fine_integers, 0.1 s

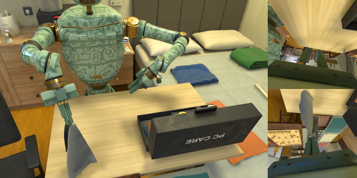R 758 -122 300, 51 18 -84, -33 94 0, 2. L 435 166 158, -9 -72 -69, 99 -12 0, 29. Base. Camera 1301 -11 811, -79 17 -59, 21 98 0
75791,-12226,29956,-4300,25411,1293,249,43531,16562,15849,18656,16519,-7947,2859,0,0,0

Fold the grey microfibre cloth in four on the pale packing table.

74313,-11652,32134,-4240,25544,1221,548,44049,16436,16062,18618,16187,-8297,2859,-5,0,4
